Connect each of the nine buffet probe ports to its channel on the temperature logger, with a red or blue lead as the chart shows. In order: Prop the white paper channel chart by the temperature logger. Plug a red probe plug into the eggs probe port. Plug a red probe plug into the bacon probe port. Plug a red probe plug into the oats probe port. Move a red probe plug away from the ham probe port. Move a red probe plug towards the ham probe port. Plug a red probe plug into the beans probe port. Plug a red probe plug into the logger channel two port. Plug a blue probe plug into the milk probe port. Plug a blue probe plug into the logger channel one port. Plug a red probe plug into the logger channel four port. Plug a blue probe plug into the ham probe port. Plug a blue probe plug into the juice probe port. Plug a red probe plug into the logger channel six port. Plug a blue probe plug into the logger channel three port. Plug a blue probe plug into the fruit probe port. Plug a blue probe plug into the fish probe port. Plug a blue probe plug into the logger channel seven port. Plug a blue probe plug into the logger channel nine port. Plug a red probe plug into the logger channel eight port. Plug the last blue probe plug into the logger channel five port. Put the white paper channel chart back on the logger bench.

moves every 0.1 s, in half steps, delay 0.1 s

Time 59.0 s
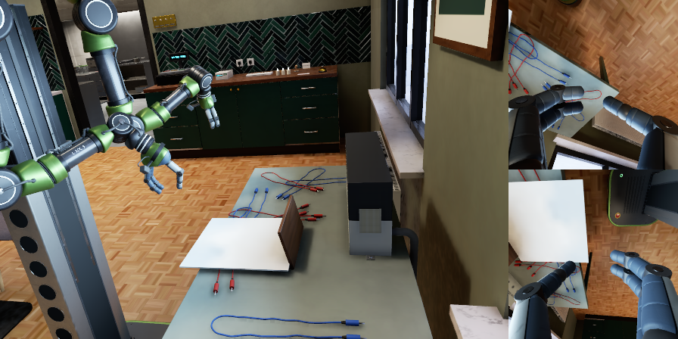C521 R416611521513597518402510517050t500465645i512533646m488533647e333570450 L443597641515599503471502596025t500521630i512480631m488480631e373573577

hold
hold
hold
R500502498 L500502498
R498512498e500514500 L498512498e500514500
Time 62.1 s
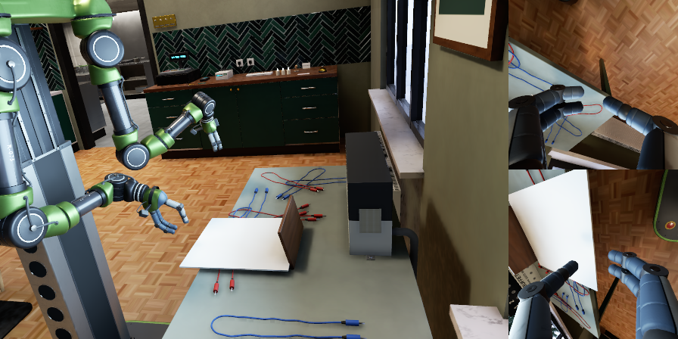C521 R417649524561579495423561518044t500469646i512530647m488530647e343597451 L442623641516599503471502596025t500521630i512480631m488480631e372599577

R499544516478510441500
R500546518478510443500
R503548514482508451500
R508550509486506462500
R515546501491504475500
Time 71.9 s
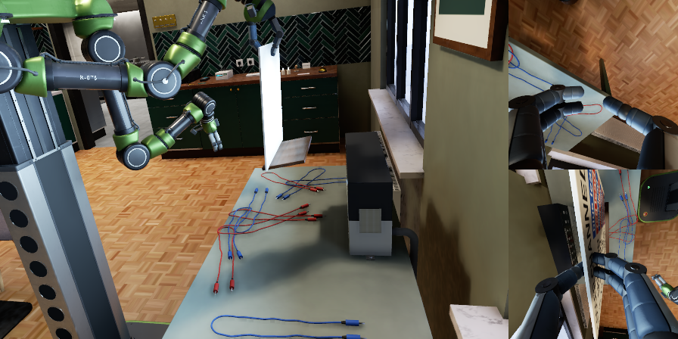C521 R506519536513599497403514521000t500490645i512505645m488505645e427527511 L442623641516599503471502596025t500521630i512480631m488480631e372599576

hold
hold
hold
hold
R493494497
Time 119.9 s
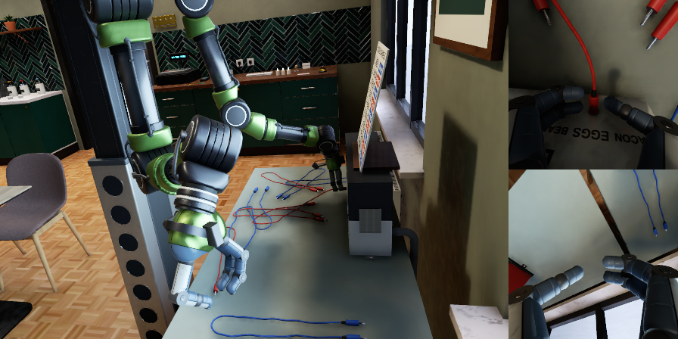C521 R473595364513599491564498577024t500479629i512520630m488520631e433570451 L564660585516598485529510595025t500522629i512480630m488480631e472568565

L490478502
L478458505
L461446510
L443446518500504500500
L427456542502516502500
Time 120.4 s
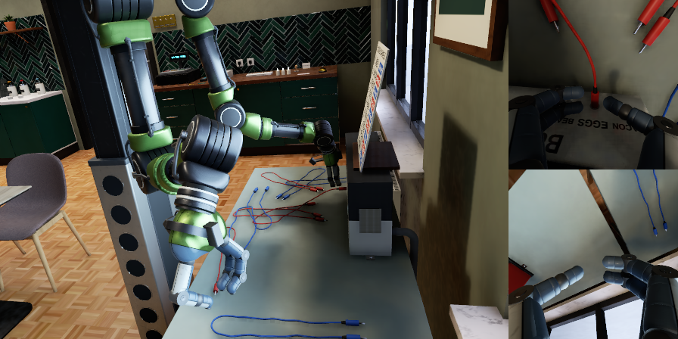C521 R473595364513599491564498577024t500479629i512520630m488520631e433570451 L561654585516598485529510595025t500522629i512480630m488480631e468569564

L417468569505532505500
L407486591508544507500
L404502604508550507500
L407516602507550505500
L419526591509544504500
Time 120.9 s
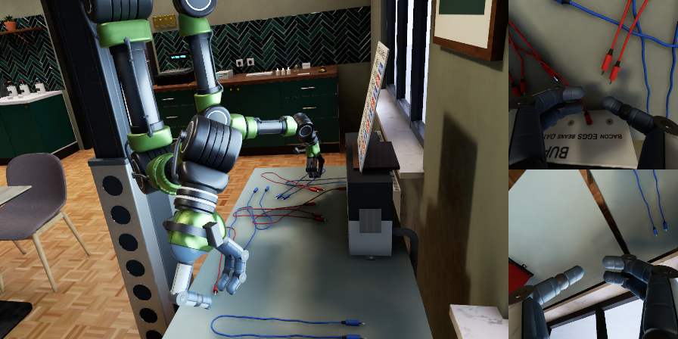C521 R473595364513599491564498577024t500479629i512520630m488520631e433570451 L543650600509598484551509585025t500522629i512480630m488480631e454570562

L446534563507530503500
L468540533504518501500
L486534513
L493522506
L497512503
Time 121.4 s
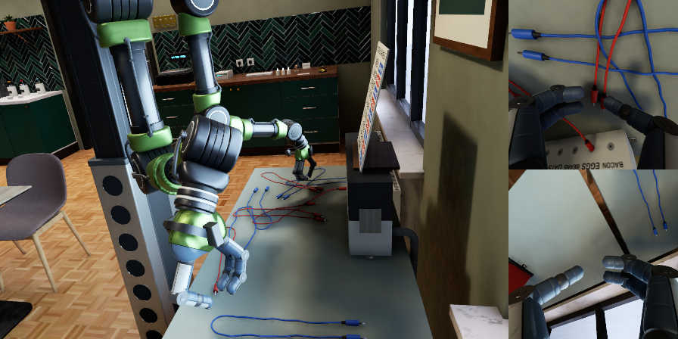C521 R473595364513599491564498577024t500479629i512520630m488520631e433570450 L535657610505599486565507576025t500522629i512480630m488480631e452570561

hold
L498502500
hold
hold
L508518488500498500500t500499500i500501500m500501500
L516538478500496500500t500494497i500505498m500505498
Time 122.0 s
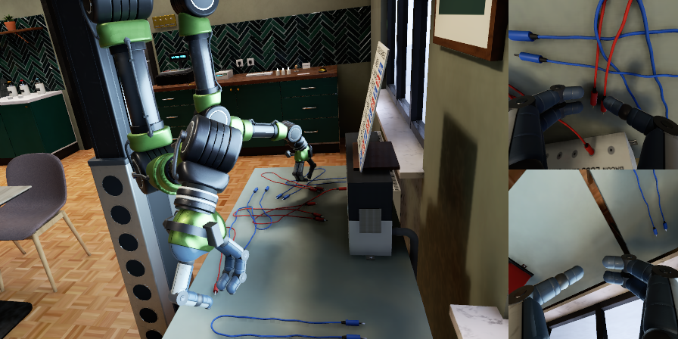C521 R473595364513599491564498577024t500479629i512520630m488520631e433570450 L535658610505599486565507576025t500522629i512480630m488480631e453570562

L517552474500496500500t500498499i500501499m500502499
L514554479500496500500t500493497i500505498m500506498
L505550487t500500502i500500501m500500501
L500544492t500498500i500502500m500502500
L497530497t500502502i500499501m500499501
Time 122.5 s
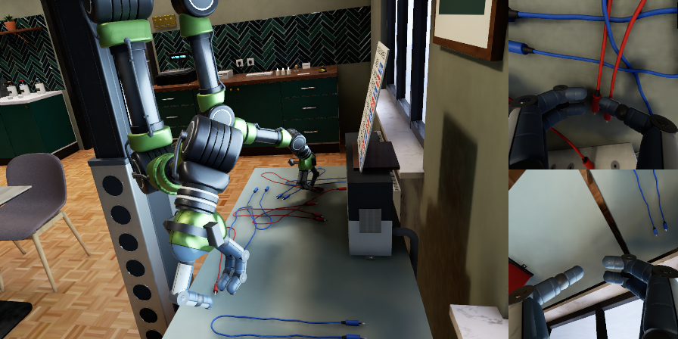C521 R473595364513599491564498577024t500479629i512520630m488520631e433570450 L538667606505599486563508577015t500516627i512484629m488485629e457570564

Lm500499501
L496510499500500500500t500504503i500499501
Lt500504504
Lt500505504
Lt500506505i500499502
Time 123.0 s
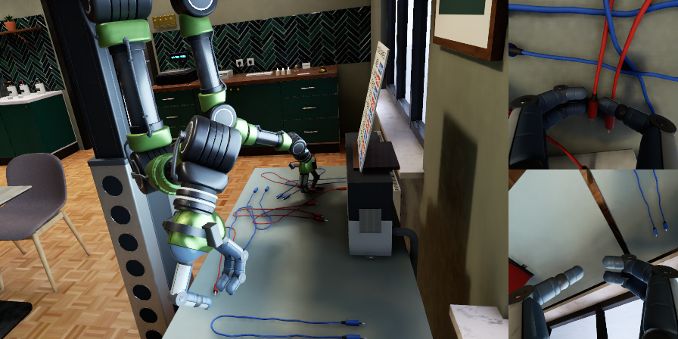C521 R473595364514599491564498577024t500479629i512520630m488520631e433570451 L538670606506599487563506577015t500515627i512484630m488483631e458570564

Lt500499503i500504501m500505500
hold
Lt500498503i500504501m500505500
Lt500502502i500504501m500501500
Li500504501
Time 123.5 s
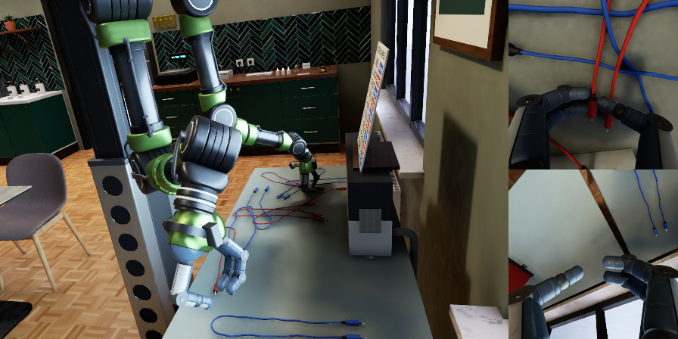C521 R473595364513599491564498577024t500479629i512520630m488520631e433570450 L538669606506599488563506577008t500513628i512488630m488487631e458570564

Li500505501
Lt500500501i500501500m500503499
Lt500494498i500504498m500507497
Lt500489494i500507495m500511494
Lt500488493i500509495m500511493
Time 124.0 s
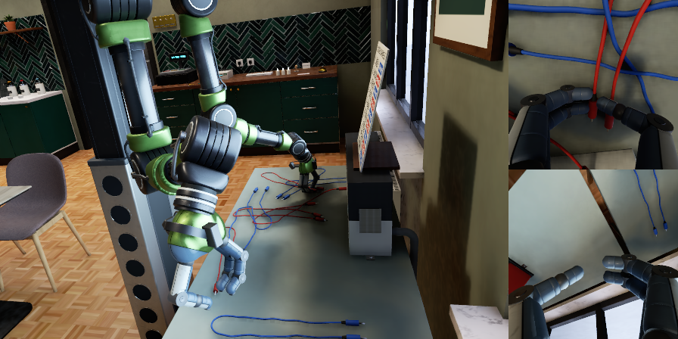C521 R473595364513599491564498577024t500479629i512520630m488520631e433570450 L538670606505599488563506577006t500512627i512491629m488489631e458570564

Lm500511494
hold
hold
L496504499
L496498499
L496492499
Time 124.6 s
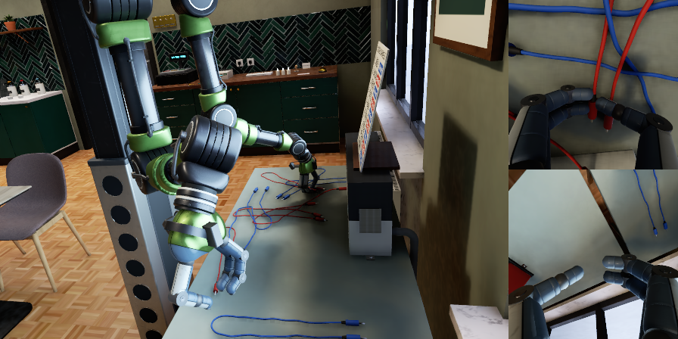C521 R473595364513599491564498577024t500479629i512520630m488520631e433570450 L538670606505599487563507577004t500511626i512491628m488489630e458570565

L496484499
L498462500
L498438498500498500500
L505412497500492500500
L519394492498482500500
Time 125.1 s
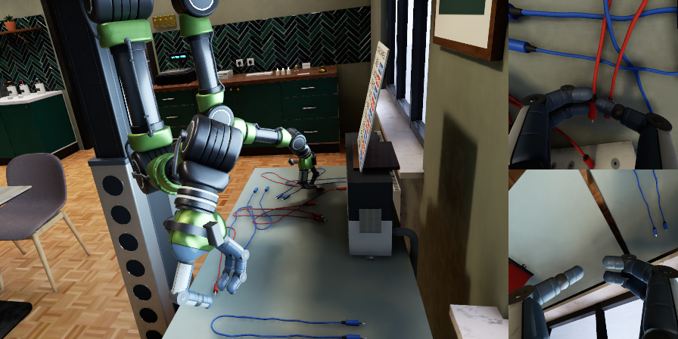C521 R473595364513599491564498577024t500479629i512520630m488520631e433570450 L538663606505599487563507578004t500511626i512491629m488489630e456570563

L543394481497462503500
L566412474497442505500
L572470472497438505500
L568530475497442503500
L557560480498460502500
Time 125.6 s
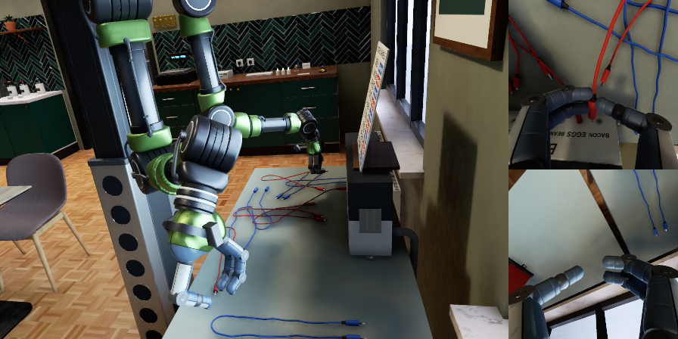C521 R473595364513599491564498577024t500479629i512520630m488520631e433570450 L549650601507599487533510594004t500511626i512491629m488489630e461570564

L552560485
L543546489
L537534492
L525524495
L518514496500500498500
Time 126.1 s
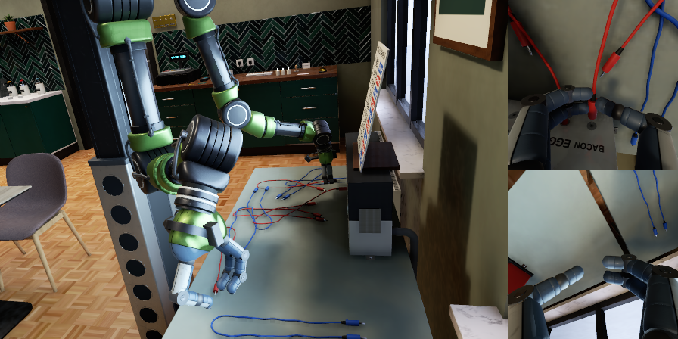C521 R473595364513599491564498577024t500479629i512520630m488520631e433570451 L558659599508599488524510597004t500511626i512491629m488489630e471568567

hold
hold
L500500500
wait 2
L508504498500502500500
L518508496
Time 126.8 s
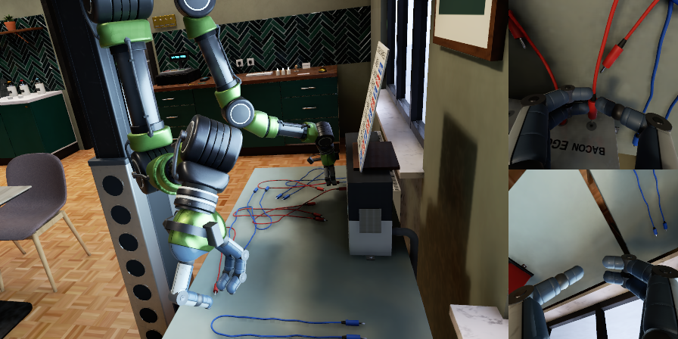C521 R473595364513599491564498577024t500479629i512520630m488520631e433570451 L559660598508599487524510597004t500511626i512491629m488489630e475567568

L523508495500502498500
L523504495
L522500495
L519498494
L516496497
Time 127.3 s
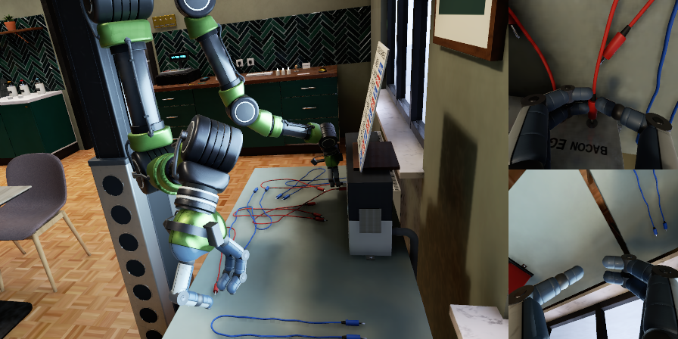C521 R473595364513599491564498577024t500479629i512520630m488520631e433570451 L563662597508599487525510596004t500511626i512491630m488489630e479566569

hold
hold
hold
L496496501
L484494503
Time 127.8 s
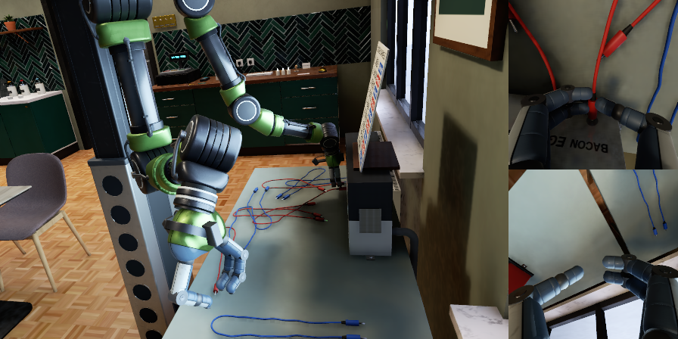C521 R473595364513599491564498577024t500479629i512520630m488520631e433570450 L564662597509599487525510596004t500511626i512491630m488489630e480566569

L473494506
L467496507
L473496506
L480496504
L490498502
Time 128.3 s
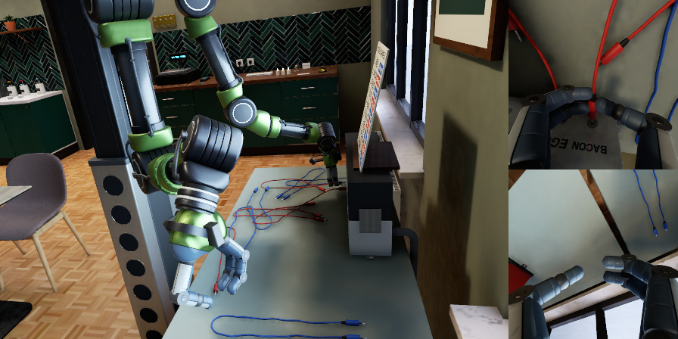C521 R473595364513599491564498577024t500479629i512520630m488520631e433570451 L560661598509599487525510596004t500511626i512491630m488489630e475567568

hold
hold
hold
hold
L496498501
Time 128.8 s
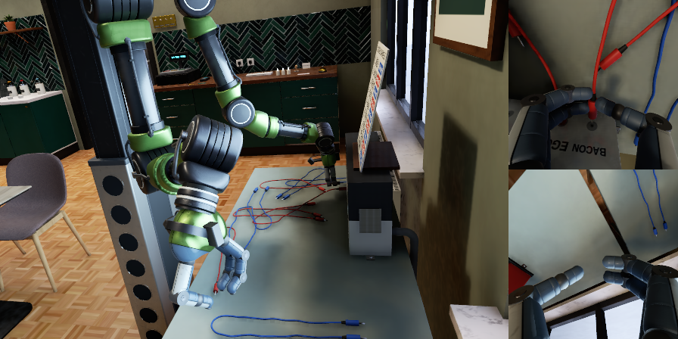C521 R473595364513599491564498577024t500479629i512520630m488520631e433570451 L560661598509599487525510596004t500511626i512491630m488489630e475567568

hold
hold
hold
L508502498500502500500
L516504497
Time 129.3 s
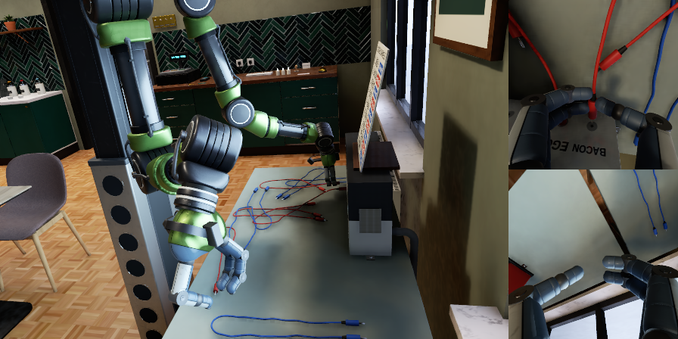C521 R473595364513599491564498577024t500479629i512520630m488520631e433570451 L560661598509599487525510596004t500511626i512491630m488489630e475568568

L520504496
L520502496
L520500496
L520498496
hold
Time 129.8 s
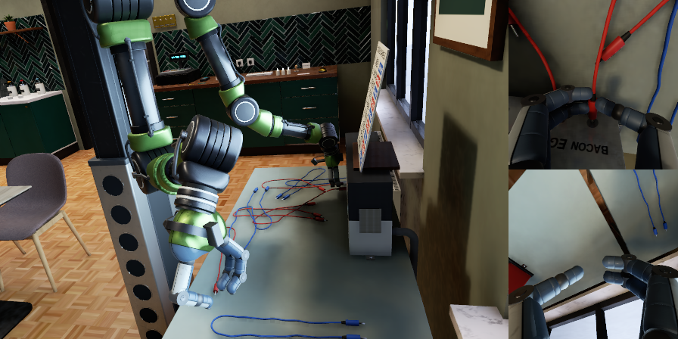C521 R473595364513599491564498577024t500479629i512520630m488520631e433570451 L563662597508599487526510596004t500511626i512491630m488489630e479566569

hold
L508498498
hold
hold
hold
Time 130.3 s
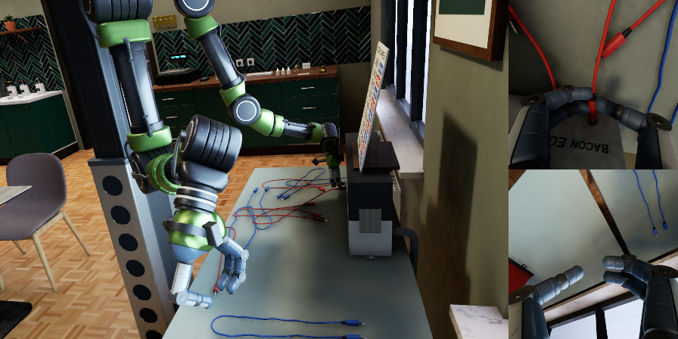C521 R473595364513599491564498577024t500479629i512520630m488520631e433570450 L564662597508599487526510596004t500511626i512491630m488489630e480566569

L494494501
L484494503
L475494505
L473494506
L475496505
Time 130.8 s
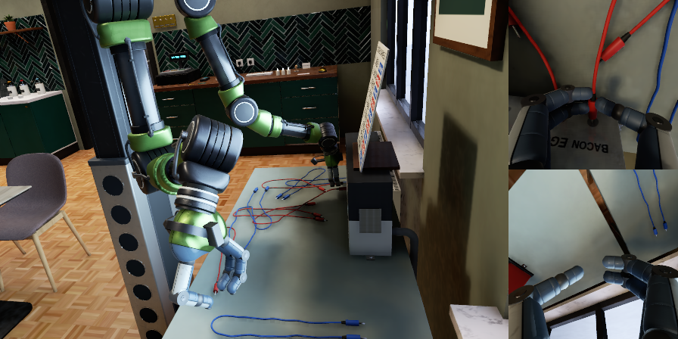C521 R473595364513599491564498577024t500479629i512520630m488520631e433570450 L562661597509599487526510596004t500511626i512491630m488489630e478567568

L482496504
hold
L495498503
hold
hold
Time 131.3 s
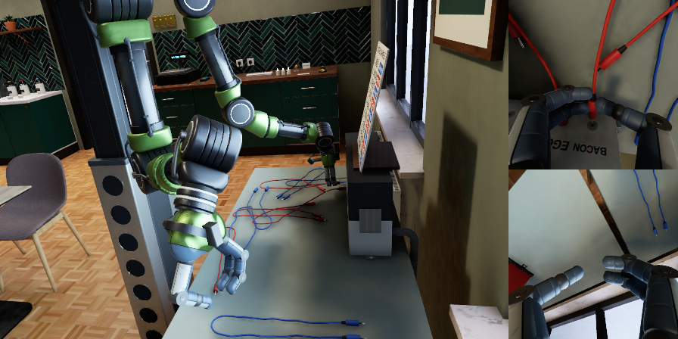C521 R473595364513599491564498577024t500479629i512520630m488520631e433570451 L560661598509599487526510596004t500511626i512491630m488489630e475568568

hold
hold
L506500499
L516502497
L522502495
L522500495
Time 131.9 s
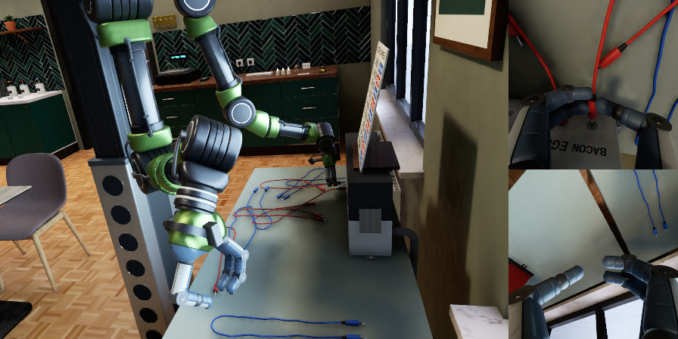C521 R473595364513599491564498577024t500479629i512520630m488520631e433570451 L561661598509599487526510596004t500511626i512491630m488489630e476567568

L520500496
L518498496
L514498497
L510496498
hold
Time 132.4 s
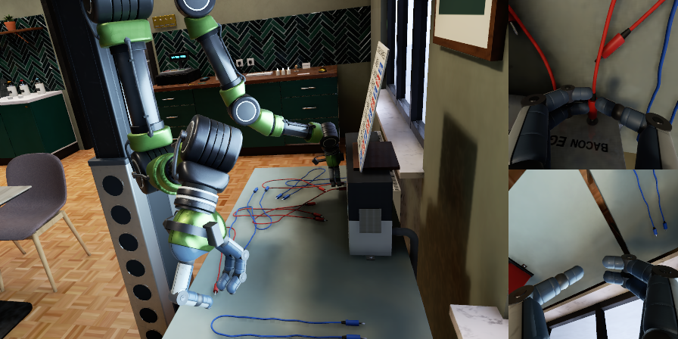C521 R473595364513599491564498577024t500479629i512520630m488520631e433570451 L564661597508599487526510596004t500511626i512491630m488489630e480566569

hold
L506498499500500500500
hold
hold
L514494499t500487492i500512493m500513492
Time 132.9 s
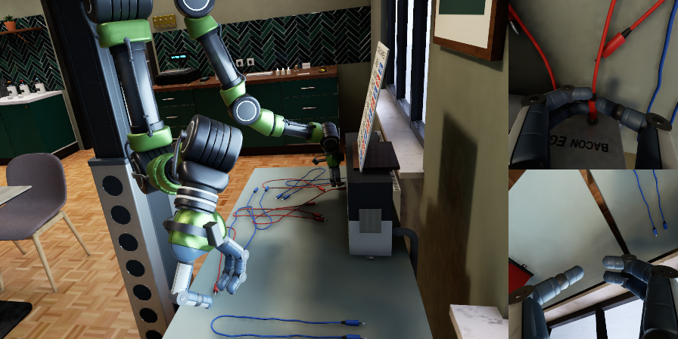C521 R473595364513599491564498577024t500479629i512520630m488520631e433570450 L564662597508599487526510596004t500511626i512491630m488489630e480566569

L522494497m500514492
L530492498t500487492
L532490497t500487492
L534488497
L534488497
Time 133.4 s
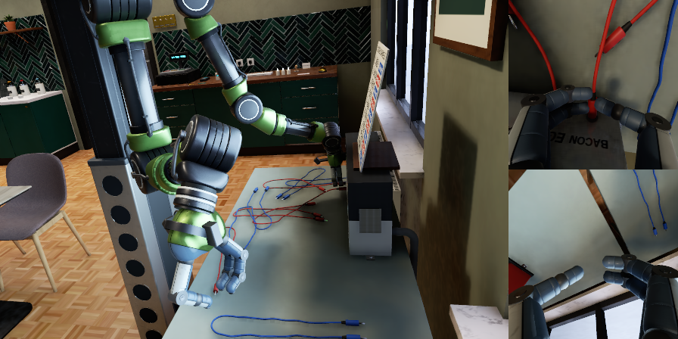C521 R473595364514599491564498577024t500479629i512520630m488520631e433570450 L566661597508599487526511596003t500510626i512491630m488489631e483565569

hold
L524496497
hold
L520498498
L512500499
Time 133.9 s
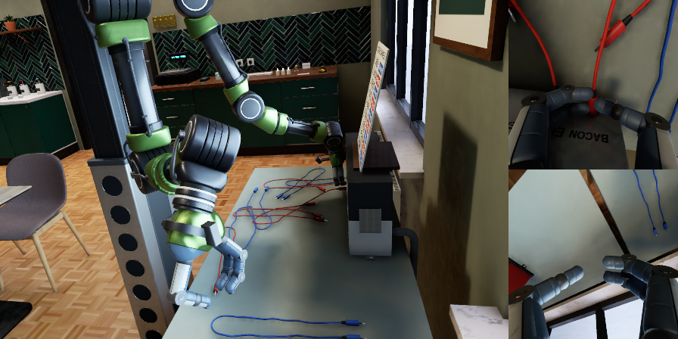C521 R472595364514599491564498577024t500479629i512520630m488520631e433570450 L567661597507599487525511596002t500509625i512491630m488489631e485565569

L504502499
L494504499
L488506501
L487506499
hold
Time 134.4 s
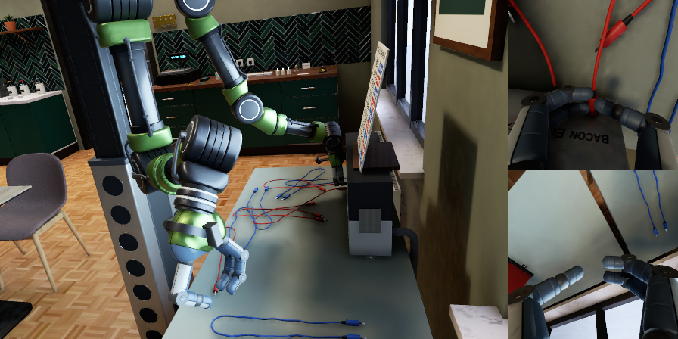C521 R473595364513599491564498577024t500479629i512520630m488520631e433570450 L567661597509599487526510596002t500510625i512491629m488489631e482565569

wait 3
L494502499i500512493
L496498499t500493496i500507496m500509494
L496496499t500503501i500496499m500498498
Lt500511504i500489501m500491500
L496498501t500512504i500488501m500490500
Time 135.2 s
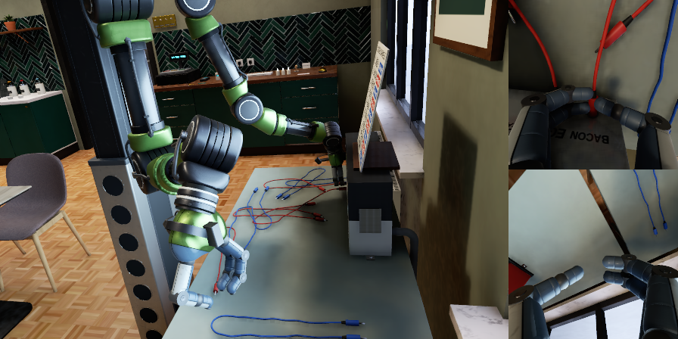C521 R473595364513599491564498577024t500479629i512520630m488520631e433570451 L567661597508599487526510596003t500510626i512491629m488489630e482565569

Lt500510503m500492501
Lt500504501i500496501
Li500499500m500499500
Lt500499500
hold
hold
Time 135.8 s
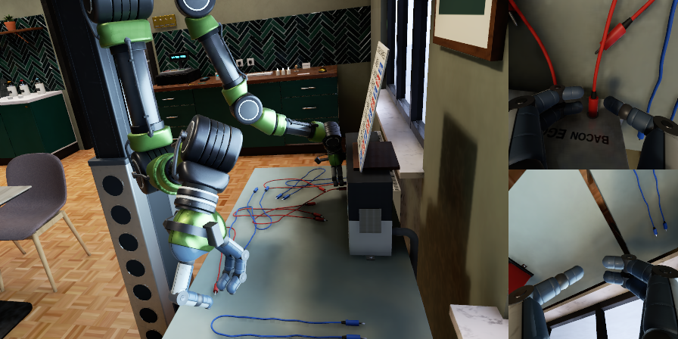C521 R473595364513599491564498577024t500479629i512520630m488520631e433570451 L567661597508599487526510596025t500522630i512480630m488480630e482565569

L490476502
L478456503
L458444503
L438448495500504500500
L425466463500516500500
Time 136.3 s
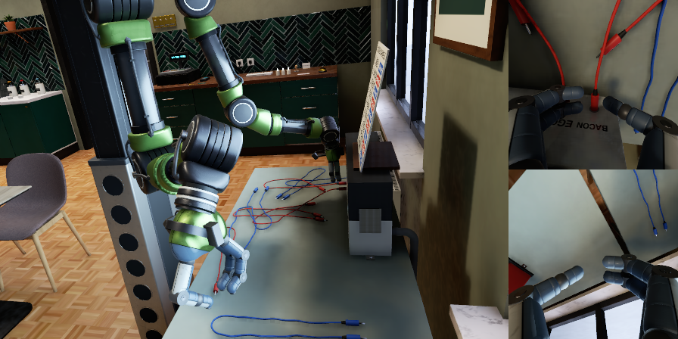C521 R473595364513599491564498577024t500479629i512520630m488520631e433570451 L563654597508599487526510596025t500521630i512480630m488480630e477567568

L416484424502530500500
L413496392502540498500
L410502376502546498500
L409504370502548498500
L409506370502548498500
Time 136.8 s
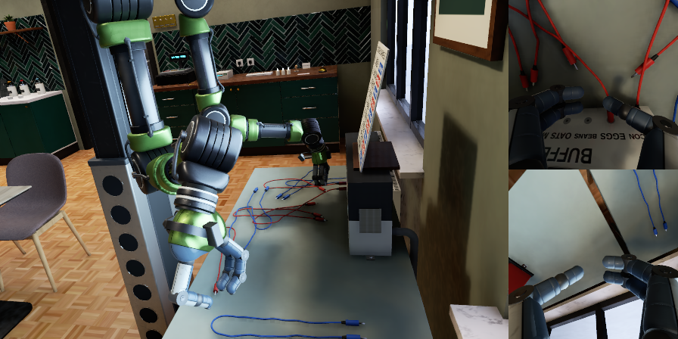C521 R473595364513599491564498577024t500479629i512520630m488520631e433570451 L546652580506599487547508588025t500521630i512480630m488480630e455570562

L412506378500544498500
L421508390500540498500
L445520424500528498500
L468530456
L486530483
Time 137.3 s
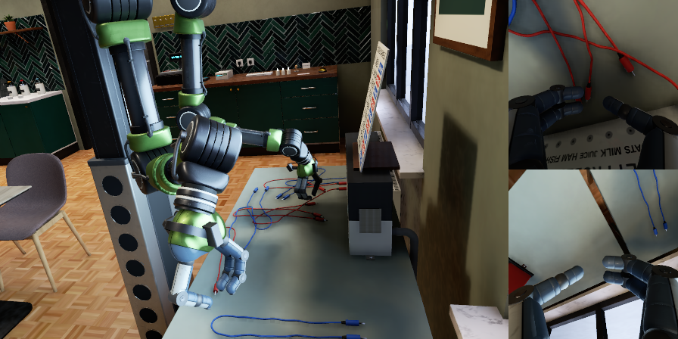C521 R473595364513599491564498577024t500479629i512520630m488520631e433570450 L531654558504599487569506572025t500521630i512480630m488480630e437569564

L494522493
L498512498498502500500
L498506500
hold
hold
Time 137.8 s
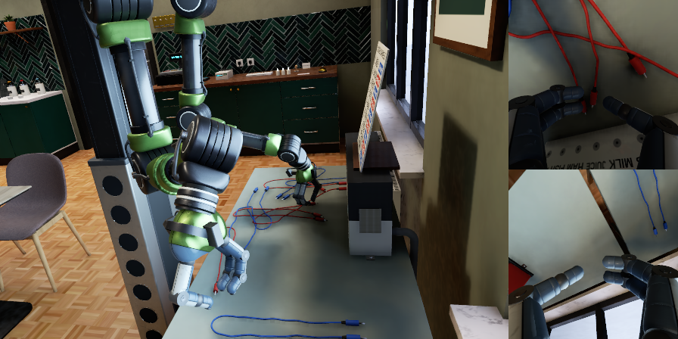C521 R473595364513599491564498577024t500479629i512520630m488520631e433570450 L530658557504599486570507571025t500521630i512480630m488480630e437568565

hold
L508520488500502500500
L516540478500504500500
L519552475
L516554480
L508550488500502500500
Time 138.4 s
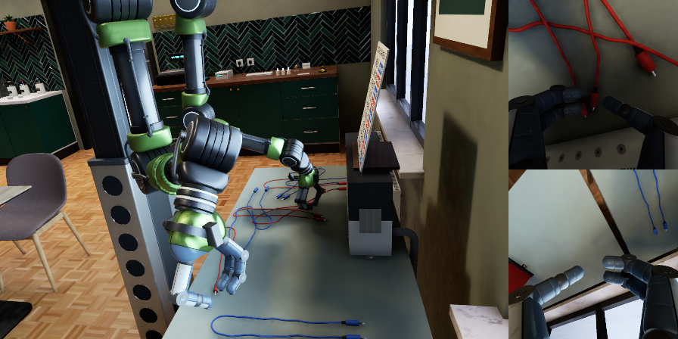C521 R473595364513599491564498577024t500479629i512520630m488520631e433570450 L532663554503599486571507570025t500521630i512480630m488480630e441569565

L501544494
L498530498
hold
hold
Lt500502502
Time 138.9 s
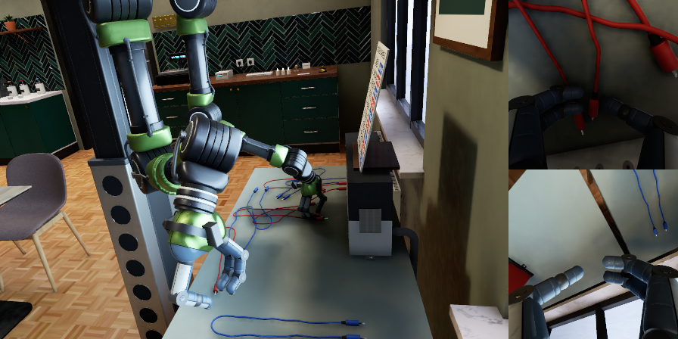C521 R473595364514599491564498577024t500479629i512520630m488520631e433570451 L534669553504599487572506569023t500520628i512480630m488480630e446570564

Lt500503503m500500501
hold
Lt500500503i500504500m500504500
Lt500498502m500505500
Li500505500m500505500
